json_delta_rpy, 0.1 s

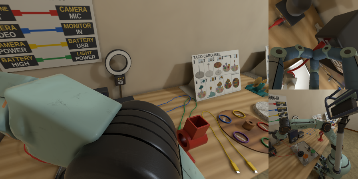R 516 442 190, 60 -2 -80, 36 -89 29, 1, tips 0 -8 133, 6 4 130, -7 7 134. Base. Camera 106 182 487, 78 -26 -56, -32 -95 0

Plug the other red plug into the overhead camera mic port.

{"arm": {"position": {"x": 0.4, "y": 0.0, "z": -0.4}, "grip": 0.00, "thumb": {"thumb_x": 0.0, "thumb_y": -4.9, "thumb_z": 2.1}, "index": {"index_x": 4.0, "index_y": 2.5, "index_z": 2.6}, "middle": {"middle_x": -4.4, "middle_y": 2.6, "middle_z": 3.1}}}
